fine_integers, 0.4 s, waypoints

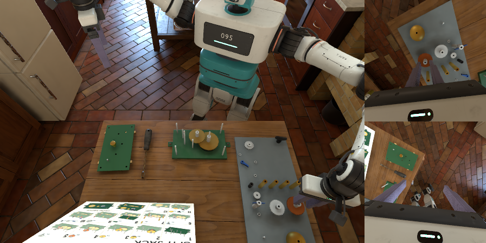R 450 -361 357, 0 0 -100, -68 -73 0, 128. L 532 469 105, 0 0 -100, 20 -98 0, 29. Base. Camera 844 210 812, -47 -30 -83, -49 87 -3
44985,-36099,35706,-29223,11515,85,12800,53169,46930,10479,31231,3225,-17,2855,0,0,0

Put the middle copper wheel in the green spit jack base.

44995,-36094,35699,-29224,11517,88,12800,53053,46967,6620,31233,3228,-23,2855,-1,0,0
